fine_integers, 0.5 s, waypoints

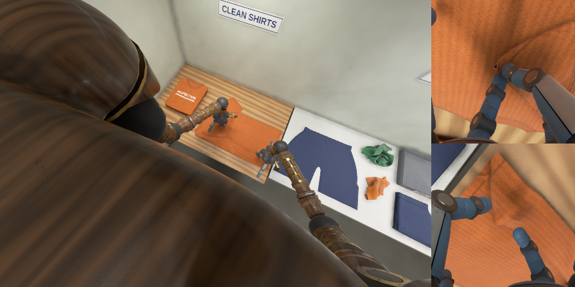R 504 -104 873, 0 0 -100, -18 98 0, 50, tips 0 -35 179, 146 0 157, 0 35 179, -146 0 158. L 552 345 851, 0 0 -100, -30 -96 0, 0, tips 0 11 182, 115 0 177, -2 -6 182, -115 0 177. Base. Head 38 70. Camera 79 34 1936, 26 20 -94, 61 -79 0
50438,-10420,87263,-2840,31258,-8,5045,0,-3498,17873,14620,2,15742,-10,3507,17873,-14582,2,15753,55216,34521,85135,-31055,4692,14,0,0,1087,18194,11545,0,17676,-152,-616,18212,-11523,2,17704,0,0,0,6555,12270

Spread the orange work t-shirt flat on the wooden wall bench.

50440,-10425,87261,-2840,31260,-9,5039,0,-3552,17882,14611,2,15751,2,3493,17877,-14591,2,15743,55321,34538,84963,-31049,4694,-2,0,0,-314,17094,12645,0,17176,48,1284,17012,-12623,2,17204,-21,-16,3,6555,12270
